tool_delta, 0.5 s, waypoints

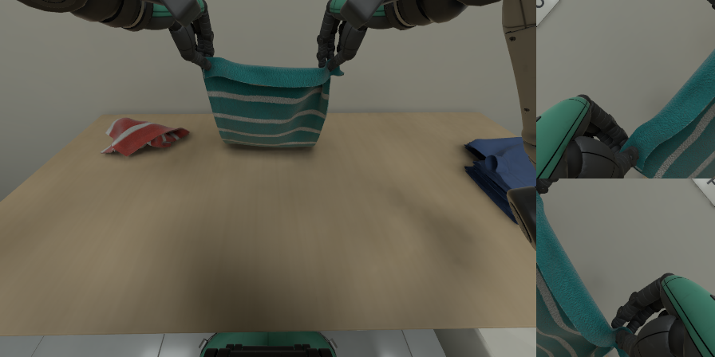R 114 107 373, -1 88 48, -42 -43 80, 0, tips 14 45 122, 24 57 126, 3 61 127, -13 50 122, -27 52 109. L -117 108 376, 0 88 48, -37 44 -82, 0, tips 20 -48 121, 15 -62 126, 3 -54 124, -12 -51 122, -28 -53 109. Base. Head 0 35. Camera 1196, 0 75 66, 100 0 0

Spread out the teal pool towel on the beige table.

R528438514511504500500t505528485i496481492m502485493r500500500l500500500 L526563514490504500500t500477487i504525491m501508496r499500500l500500500 B500500500
